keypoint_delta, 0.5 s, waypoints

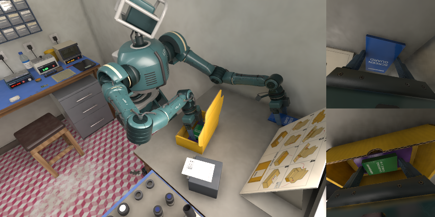R 89 697 619, 26 95 -16, 52 1 85, 98. L 530 714 674, 31 91 -27, 67 0 75, 82. Base. Camera 729, -8 65 76, 99 12 0

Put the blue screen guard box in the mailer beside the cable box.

R500482500 L501499500495502496500501504 B500500500
